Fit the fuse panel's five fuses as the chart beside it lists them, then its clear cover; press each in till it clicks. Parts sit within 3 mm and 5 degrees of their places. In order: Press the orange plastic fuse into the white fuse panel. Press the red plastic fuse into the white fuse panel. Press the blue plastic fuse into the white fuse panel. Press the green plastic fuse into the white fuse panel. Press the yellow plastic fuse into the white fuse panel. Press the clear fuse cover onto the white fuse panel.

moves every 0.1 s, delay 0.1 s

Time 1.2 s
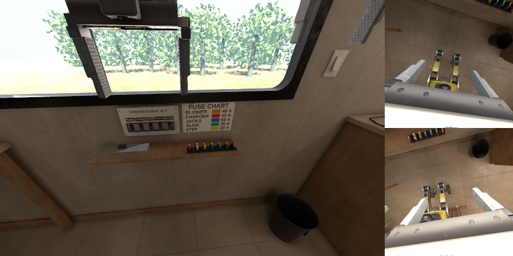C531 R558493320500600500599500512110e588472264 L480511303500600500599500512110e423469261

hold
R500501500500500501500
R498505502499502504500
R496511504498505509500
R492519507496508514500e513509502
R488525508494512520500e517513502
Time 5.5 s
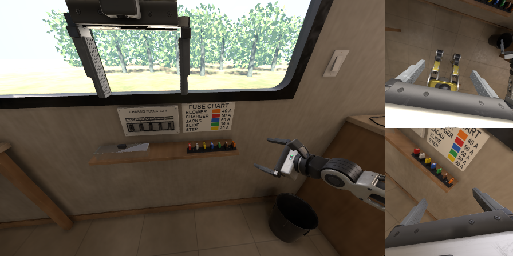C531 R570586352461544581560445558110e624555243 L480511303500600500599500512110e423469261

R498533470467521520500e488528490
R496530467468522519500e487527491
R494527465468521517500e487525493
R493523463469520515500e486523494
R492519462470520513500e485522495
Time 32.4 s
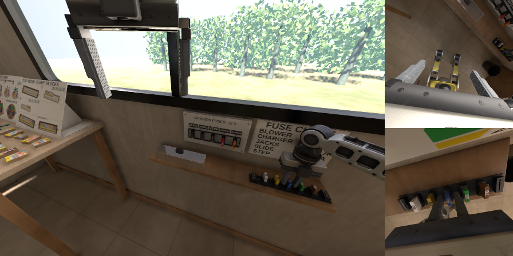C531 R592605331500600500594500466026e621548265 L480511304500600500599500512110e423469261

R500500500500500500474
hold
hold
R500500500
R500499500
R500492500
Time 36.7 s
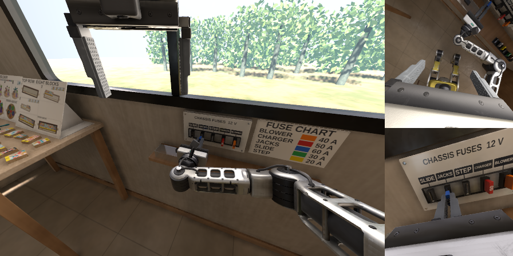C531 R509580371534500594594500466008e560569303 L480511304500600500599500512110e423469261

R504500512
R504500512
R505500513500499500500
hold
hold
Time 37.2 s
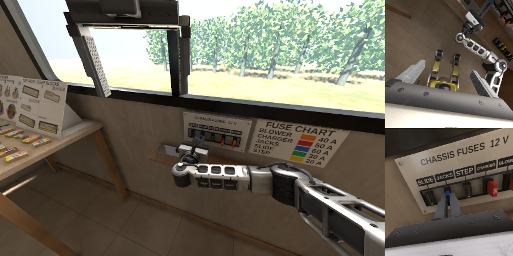C530 R510580374534501594594500466008e560568304 L480510304500600500599500512110e423469261

R502500505
R501500501500500500518
R500500500
hold
hold
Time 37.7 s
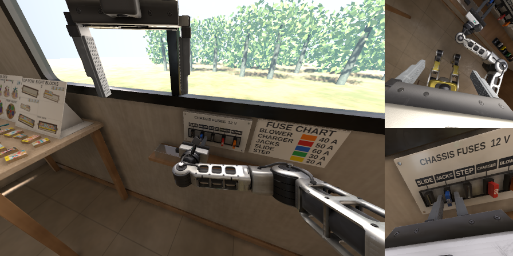C531 R511580374534501594594500466026e560568304 L480510304500600500599500512110e423469261

R499501498499500500500
R497501492496500501500
R495500485493500503500
R498501483490500504500
R503503484487500504500
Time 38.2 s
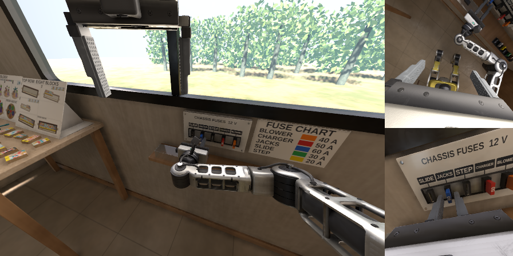C531 R509580371534507594594500466026e560569304 L480510304500600500599500512110e423469261

R513505482485500505500e517498498
R523506479483500506500
R533506478483500506500
R541506477483501506500
R546506477483501506500e546496484
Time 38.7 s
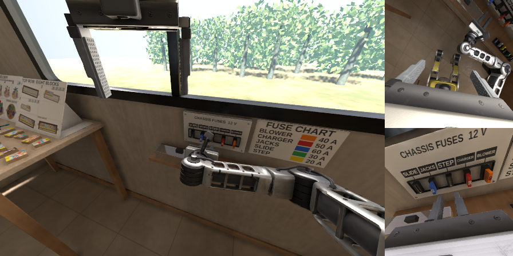C531 R518583360531536588594500467026e572569301 L480511304500600500599500512110e423469261

R549506478484500506500e549492480
R551506480485500505500e550489475
R551507481485501505500e549486471
R551506481486501505500e547481468
R551506482486500504500e546476464
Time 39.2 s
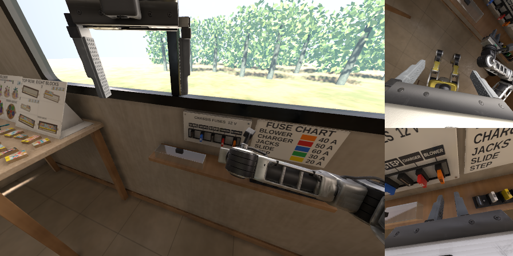C531 R545586348526564573594500466026e598565288 L480511304500600500599500512110e423469261

R551507483486500504500e543470461
R550508483486500505500
R550508483486500505500
R550508483485501505500
R550508484484501505500
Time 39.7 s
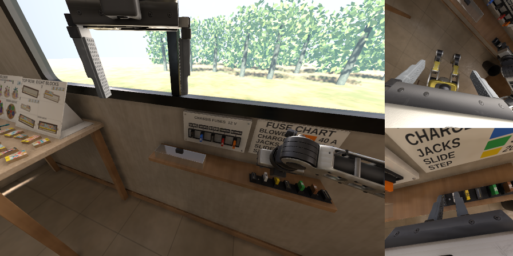C531 R572590337519582553594500466026e620547266 L480511304500600500599500512110e423469261

R548509484483500506500
R543510486482500506500
R535511488482500506500
R524510492484500506500
R515508495487500504500
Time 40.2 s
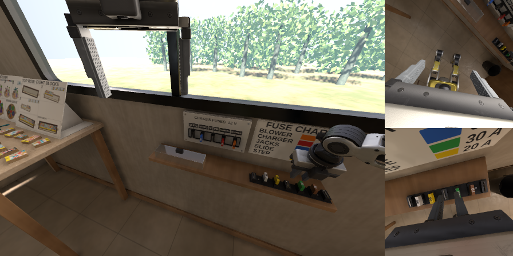C531 R597595329509597525594500466026e626533253 L480511304500600500599500512110e423469261

R507506497491500503500
R502505498494500502500
R500502499497500501500
hold
hold
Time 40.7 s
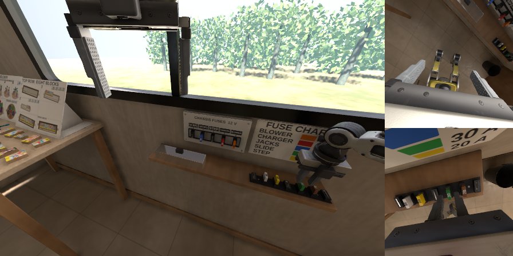C531 R601598328503600509594501466026e625536256 L480511304500600500599500512110e423469261

hold
hold
R500509500496500501500
R500517500493500502500
R500517500494500502500
R500511500496500501500
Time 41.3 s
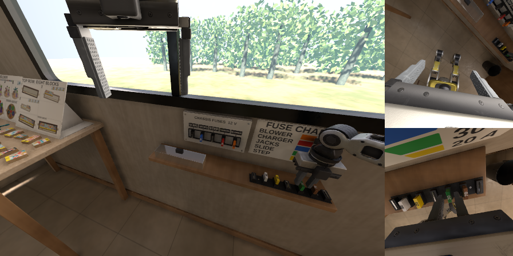C531 R601603328501600503594500466026e624539258 L480511304500600500599500512110e423469261

R500506500
R500502500499500500500
hold
R500500500500500500474
hold
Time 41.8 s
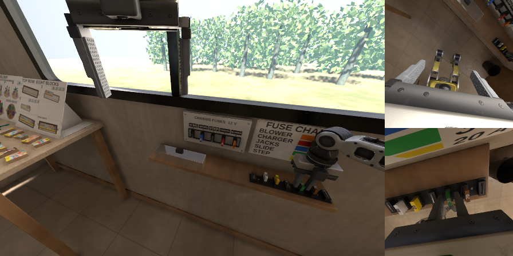C531 R601605328500600500594500466026e624542260 L480511304500600500599500512110e423469261

hold
hold
R500498500
R500492500
R500485501
R497481501504500499500
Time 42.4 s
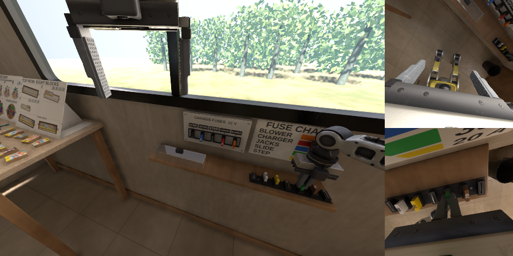C531 R601603328500600500594500466008e624541260 L480511304500600500599500512110e423469261

R493480501509500497500
R485480503513500495500
R476480507516500494500
R467481510518500494500
R460483512518500494500
